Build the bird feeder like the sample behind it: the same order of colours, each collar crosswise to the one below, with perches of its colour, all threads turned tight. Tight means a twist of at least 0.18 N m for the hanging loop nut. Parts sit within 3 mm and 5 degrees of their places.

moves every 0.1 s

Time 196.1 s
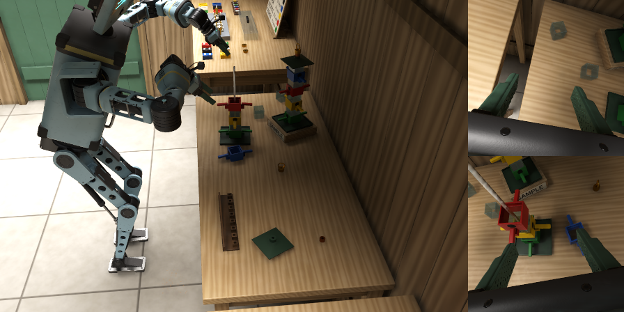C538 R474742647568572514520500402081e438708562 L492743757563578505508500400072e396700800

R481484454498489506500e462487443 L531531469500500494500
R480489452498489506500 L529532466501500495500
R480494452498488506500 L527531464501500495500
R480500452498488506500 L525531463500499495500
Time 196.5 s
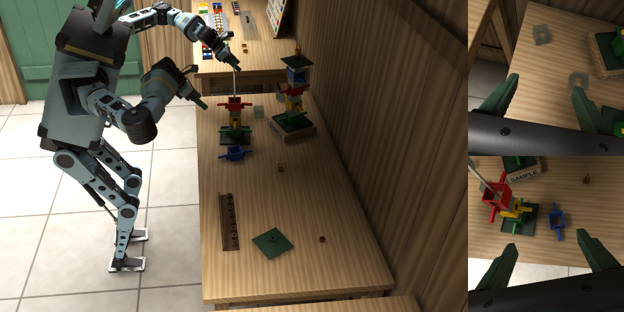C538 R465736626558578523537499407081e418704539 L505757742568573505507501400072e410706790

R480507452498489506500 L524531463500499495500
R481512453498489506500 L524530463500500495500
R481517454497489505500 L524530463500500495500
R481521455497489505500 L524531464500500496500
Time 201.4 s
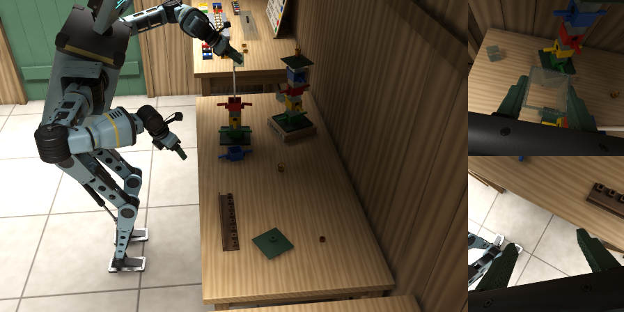C538 R443758575531590531571500430081e360704519 L505723699577564502503501400047e428692766

L506464465
L500470462
L492479461500501499500
L485487462e505487473
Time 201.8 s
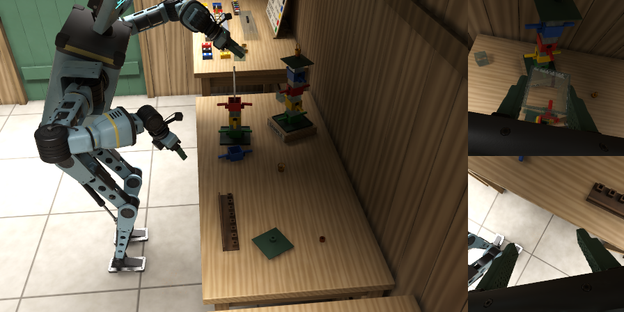C538 R443758575531590531571500430081e360704519 L505710682577564501501501400047e432685752

L484494469
L487498477
L493501488
hold
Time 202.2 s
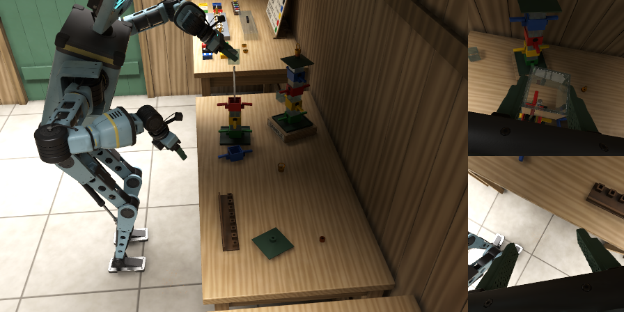C538 R443758575531590531571500430081e360704519 L500708672577564501501501400047e433682744

hold
hold
hold
hold
L499500500
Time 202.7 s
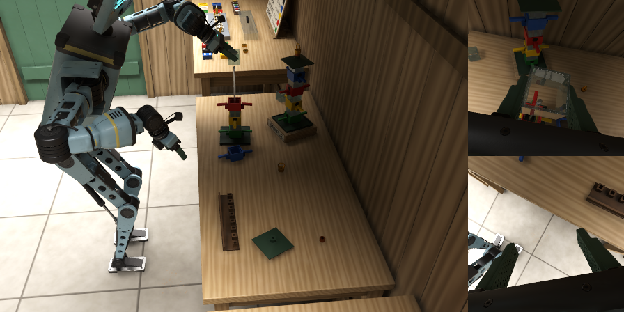C538 R443758575531590531571500430081e360704519 L500709672577564501501501400047e433682744

hold
hold
hold
L501508501
L502519501
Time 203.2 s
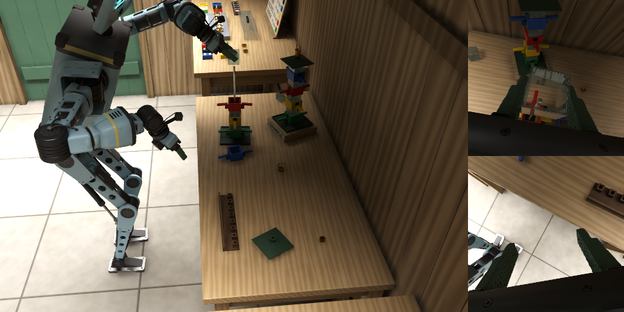C538 R443758575531590531571500430081e360704519 L500710672577564501501501400047e433683745

L502531501
L501540500
L501546500
L500547500
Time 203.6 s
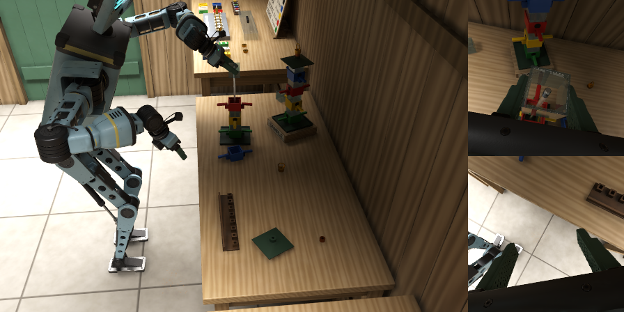C538 R443758575531590531571500430081e360704519 L500726672577564501501501400047e435692746

L500546500e503521501
L500543500
L500534499
L500523500
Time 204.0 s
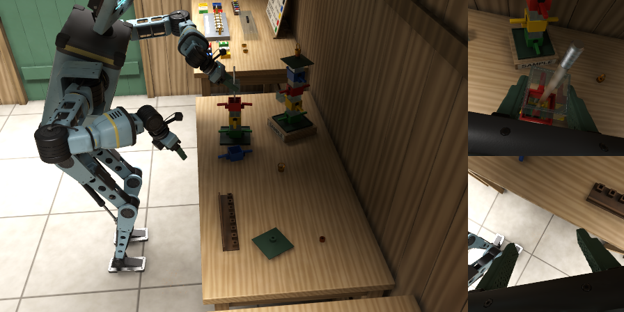C538 R443758575531590531571500430081e360704519 L500745672577564501500501400047e436701746

L500512500
hold
hold
hold
